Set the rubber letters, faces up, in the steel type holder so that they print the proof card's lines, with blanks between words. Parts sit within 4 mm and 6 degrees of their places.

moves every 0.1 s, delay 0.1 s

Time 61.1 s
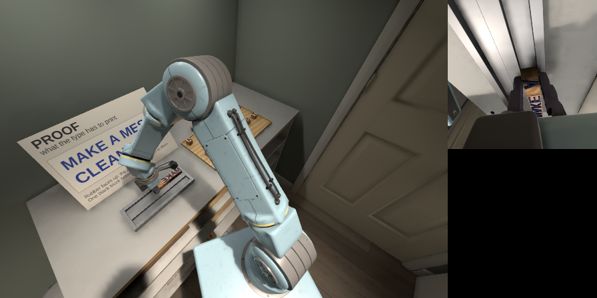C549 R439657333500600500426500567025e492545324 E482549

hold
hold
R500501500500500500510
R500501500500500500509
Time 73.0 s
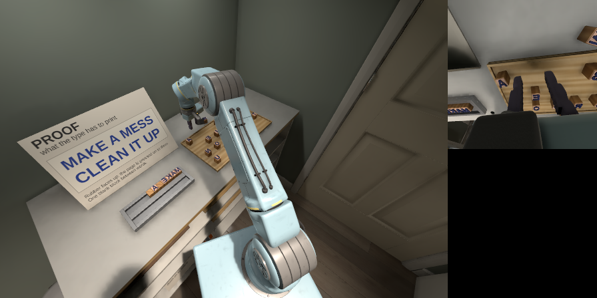C549 R465649420500600499568501574034e502568354 E482549

R516504548501525499500
R514504542501524500500
R510503531501516500500
R506501520500507500500
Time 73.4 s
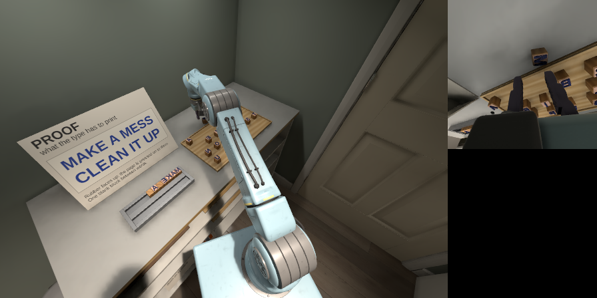C549 R471650436500600500587500549034e501582361 E482549

R503500510500503500500
hold
R500499500
hold
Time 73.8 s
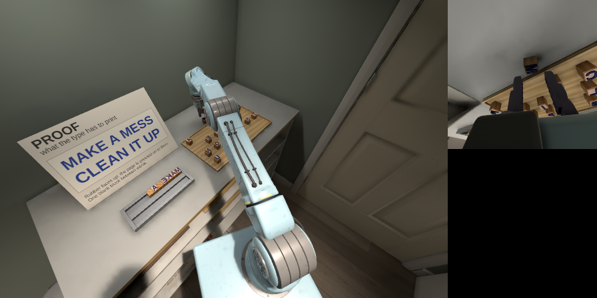C549 R472650440500600500589500545034e502590365 E482549

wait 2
R500507501500498500500
R501514502
R501518501500499500500
R500517500
